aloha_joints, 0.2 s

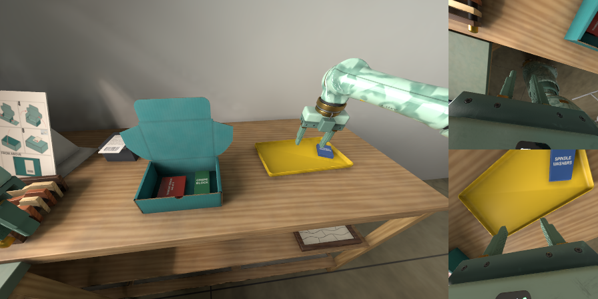R joints 116 59 -93 90 129 -113 88, 574 -375 120, 10 -3 -99, -34 -94 -1, 69. L joints 126 74 -86 132 158 -130 108, 378 307 169, -1 0 -100, 0 -100 0, 29. Torso joints 201. Base. Head -10 39. Camera 214 -14 424, 77 -13 -63, -17 -99 0
[2.195, 1.297, -1.505, 2.297, 2.761, -2.277, 1.878, 0.27, 2.028, 1.030, -1.628, 1.577, 2.246, -1.972, 1.543, 0.62, 0.201, 0.000, 0.000, 0.000, -0.168, 0.681]

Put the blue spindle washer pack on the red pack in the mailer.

[2.195, 1.296, -1.506, 2.296, 2.762, -2.278, 1.879, 0.27, 1.991, 1.057, -1.602, 1.447, 2.182, -1.947, 1.433, 0.62, 0.201, 0.000, 0.000, 0.000, -0.168, 0.681]
